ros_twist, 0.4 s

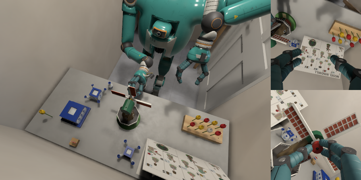R 568 -26 209, 100 -1 3, -3 -55 84, 14, tips 0 -15 145, 12 15 146, -12 17 146. L 474 200 333, 55 6 -84, -23 97 -9, 63, tips 0 41 145, 12 -40 147, -12 -40 147. Base. Camera 850 64 832, -44 -13 -89, -34 94 3

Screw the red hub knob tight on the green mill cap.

right_twist: {linear: {x: 0.000, y: 0.000, z: 0.000}, angular: {x: 0.00, y: 0.00, z: 0.00}}
right_gripper: {position: 0.015}
right_thumb: {thumb_x: 0.000, thumb_y: -0.049, thumb_z: 0.020}
right_index: {index_x: 0.000, index_y: 0.035, index_z: 0.012}
right_middle: {middle_x: 0.000, middle_y: 0.042, middle_z: 0.014}
left_twist: {linear: {x: 0.000, y: 0.000, z: 0.000}, angular: {x: 0.00, y: 0.00, z: 0.00}}
left_gripper: {position: 0.064}
left_thumb: {thumb_x: 0.000, thumb_y: 0.000, thumb_z: 0.000}
left_index: {index_x: 0.000, index_y: 0.000, index_z: 0.000}
left_middle: {middle_x: 0.000, middle_y: 0.000, middle_z: 0.000}
cmd_vel: {linear: {x: 0.000, y: 0.000}, angular: {z: 0.000}}
